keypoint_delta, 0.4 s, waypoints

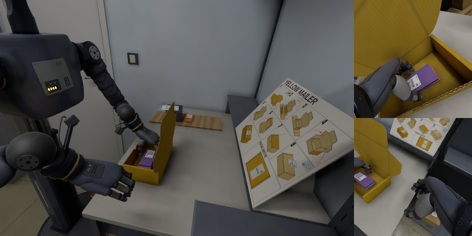R -160 394 331, 0 94 34, 100 0 0, 59, tips 15 10 124, 21 84 125, 4 84 125, -13 85 121, -28 87 109. L -104 521 610, 0 100 0, -98 0 20, 68, tips 15 -5 125, 21 -88 126, 4 -88 125, -12 -88 121, -27 -90 109. Base. Camera 564, 2 47 88, 100 -4 0

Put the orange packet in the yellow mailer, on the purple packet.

R500500500504500500495500500t500500500i500500500m500500500r500500500 L502444515496499501505499499t500501500i500500500m500500500r500500500l500499500 B500500500
